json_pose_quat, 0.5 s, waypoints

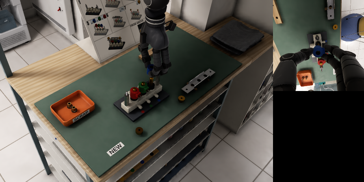R 721 -59 150, -4 0 -100, -96 28 3, 25, tips 0 -26 176, 15 25 178, -15 17 178. Base. Camera 298 534 785, 44 -54 -72, -75 -66 4
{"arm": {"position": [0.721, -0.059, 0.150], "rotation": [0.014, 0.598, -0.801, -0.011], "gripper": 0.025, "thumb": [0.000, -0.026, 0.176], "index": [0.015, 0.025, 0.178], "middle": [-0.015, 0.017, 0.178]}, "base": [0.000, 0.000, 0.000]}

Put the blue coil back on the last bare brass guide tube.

{"arm": {"position": [0.718, -0.059, 0.147], "rotation": [0.017, 0.599, -0.801, -0.014], "gripper": 0.010, "thumb": [0.000, -0.017, 0.173], "index": [0.015, 0.017, 0.176], "middle": [-0.015, 0.010, 0.176]}}
